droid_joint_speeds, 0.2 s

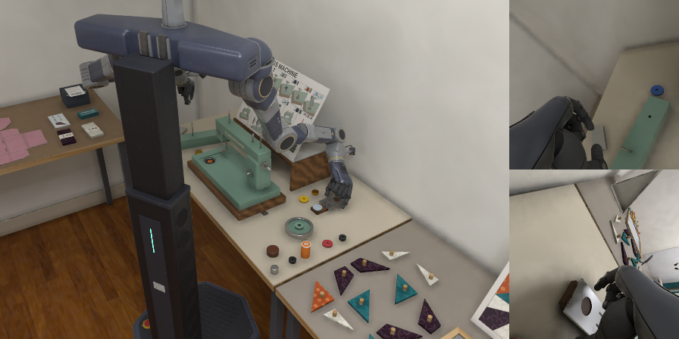R joints 10 37 23 30 -49 -94 96, 387 -411 802, -36 19 -91, -50 -86 2, 51, tips 16 1 124, 15 92 126, 6 44 74, -10 40 66, -21 39 59. L joints 70 61 -101 101 27 -67 64, 502 302 991, 0 0 -100, -94 -34 0, 12, tips 17 -28 106, 18 -66 108, 6 -44 74, -10 -40 66, -22 -39 59. Torso joints 730. Base. Camera -1010 -775 1879, 74 37 -56, 46 -89 1

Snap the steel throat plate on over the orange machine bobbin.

[0.02, 0.03, 0.00, -0.09, -0.01, 0.04, 0.04, 0.46, 0.000, 0.000, 0.000, 0.000, 0.000, 0.000, 0.000, 0.000, 0.000, 0.000, 0.000, 0.000, 0.000, 0.000, 0.000, 0.00, 0.00, 0.00, 0.00, 0.00, 0.00, 0.00, 0.88, 0.000, 0.000, 0.000, 0.000, 0.000, 0.000, 0.000, 0.000, 0.000, 0.000, 0.000, 0.000, 0.000, 0.000, 0.000, 0.000, 0.000, 0.000, 0.00]
